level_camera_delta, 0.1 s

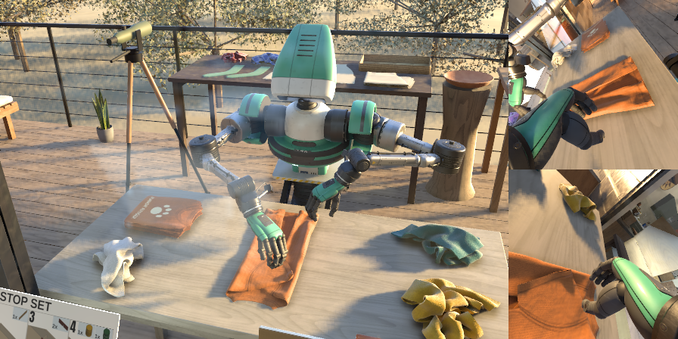R 17 844 1120, -5 98 -17, 75 -8 -66, 40, tips 15 19 125, 21 74 125, 4 74 125, -13 75 122, -28 77 109. L 194 839 1345, 1 100 1, 100 -1 3, 40, tips 15 -19 124, 21 -74 125, 4 -75 125, -13 -75 122, -28 -77 109. Base. Camera 1733, -2 45 89, 100 4 0

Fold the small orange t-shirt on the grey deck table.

R479501501504514497499t500500499i500500500m500500500r500500500l500500500 L496499469500489501501t500500500i500500500m500500500r500500500l500500500 B500500500
